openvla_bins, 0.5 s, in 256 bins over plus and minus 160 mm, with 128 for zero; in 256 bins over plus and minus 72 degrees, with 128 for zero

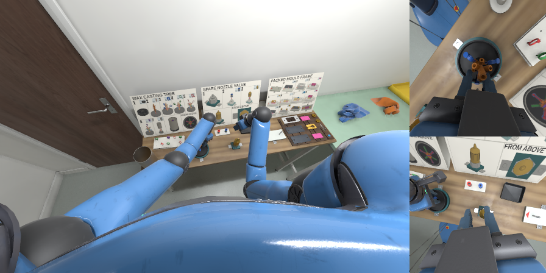R 196 -57 796, -21 15 97, 87 -43 26, 30. L -14 45 911, -17 62 77, -66 -65 38, 26. Base. Camera 875, 0 -51 -86

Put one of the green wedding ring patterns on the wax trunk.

128 128 128 128 128 128 80 112 86 116 141 154 135 72 128 128 128
